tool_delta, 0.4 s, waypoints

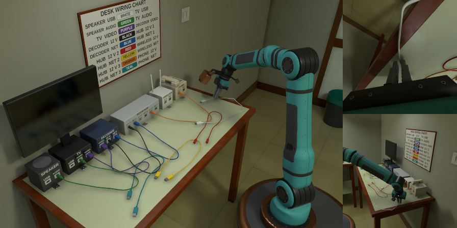R 270 893 1597, -33 94 -9, 24 0 -97, 9. Base. Camera 915, 0 54 84, 100 0 0

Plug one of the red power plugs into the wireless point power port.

R498501496500499499513 B500500500
